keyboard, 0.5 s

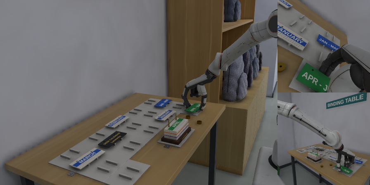R 288 520 1372, -1 100 0, -79 0 61, 57, tips 21 26 177, 34 104 178, 9 104 178, -14 57 94, -31 55 85. Base. Camera 542, -1 30 95, 100 5 0

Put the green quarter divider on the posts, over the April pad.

> a4 r31 s6 q1 x18 thumb 1 7 -1 index -1 -4 -1 middle 0 -3 -1 ring 0 0 -7 little 1 1 -7
